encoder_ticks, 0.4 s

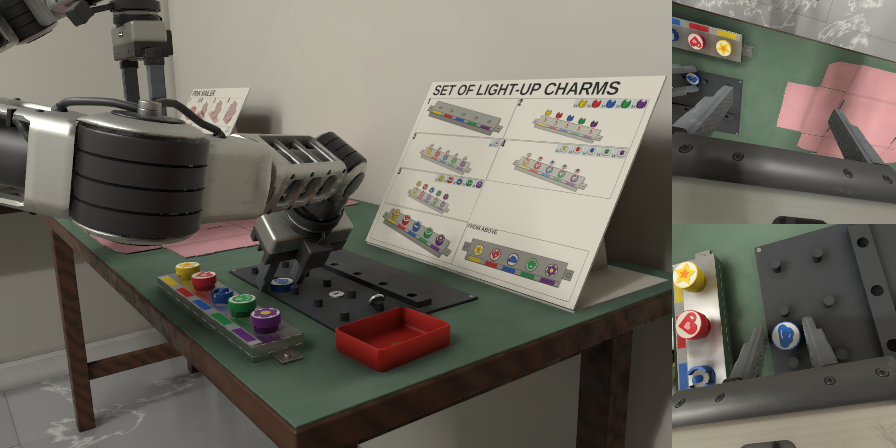R joints 74 51 -82 85 -64 65 -66, 495 -162 800, 0 64 -77, 100 0 0, 42. L joints 119 24 -92 94 -63 98 -109, 403 61 1020, 0 0 -100, 0 100 0, 110. Torso joints 293. Base. Camera 123 -877 1051, 53 82 -22, 84 -55 -3
2884,2623,1117,3012,1324,2785,1293,42,3401,2321,1000,3118,1333,3159,812,110,293,0,0,2048

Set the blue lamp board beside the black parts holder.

2908,2749,1133,3191,1328,2789,1365,16,3400,2322,1000,3119,1332,3158,812,110,294,0,0,2048
